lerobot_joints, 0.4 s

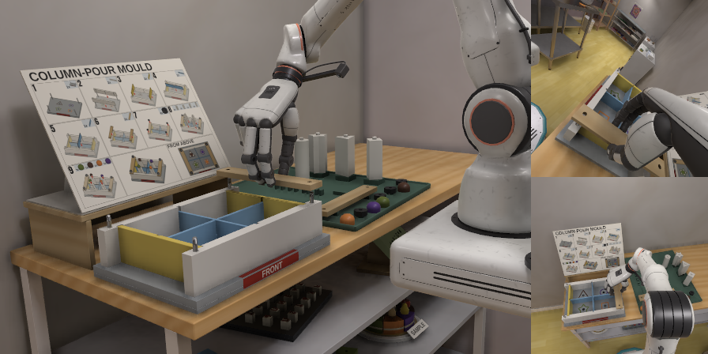R joints 11 13 113 18 79 -143, 510 45 144, 1 0 -100, 3 100 0, 34, tips 21 39 177, 34 95 178, 9 94 178, -14 61 79, -31 59 72. Torso joints 572. Base. Camera -218 1007 426, 60 -77 -23, -79 -61 -4
{"j1.pos": 10.8, "j2.pos": 13.4, "j3.pos": 113.0, "j4.pos": 18.1, "j5.pos": 78.5, "j6.pos": -142.6, "grip.pos": 25, "thumb_x.pos": 21.5, "thumb_y.pos": 39.1, "thumb_z.pos": 176.7, "index_x.pos": 34.1, "index_y.pos": 94.9, "index_z.pos": 178.4, "middle_x.pos": 9.5, "middle_y.pos": 94.5, "middle_z.pos": 178.2, "ring_x.pos": -14.1, "ring_y.pos": 61.1, "ring_z.pos": 79.5, "little_x.pos": -31.0, "little_y.pos": 59.0, "little_z.pos": 72.0, "t1.pos": 572.3, "forward.pos": 0.0, "left.pos": 0.0, "turn_left.pos": 0.0}

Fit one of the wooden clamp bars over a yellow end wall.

{"j1.pos": 11.7, "j2.pos": 14.4, "j3.pos": 112.6, "j4.pos": 18.3, "j5.pos": 80.0, "j6.pos": -145.0, "grip.pos": 14, "thumb_x.pos": 23.5, "thumb_y.pos": 61.1, "thumb_z.pos": 170.2, "index_x.pos": 32.6, "index_y.pos": 83.3, "index_z.pos": 175.5, "middle_x.pos": 8.8, "middle_y.pos": 82.6, "middle_z.pos": 174.1, "ring_x.pos": -14.3, "ring_y.pos": 61.5, "ring_z.pos": 79.2, "little_x.pos": -30.2, "little_y.pos": 58.6, "little_z.pos": 72.7, "t1.pos": 572.3, "forward.pos": 0.2, "left.pos": 0.2, "turn_left.pos": 0.0}
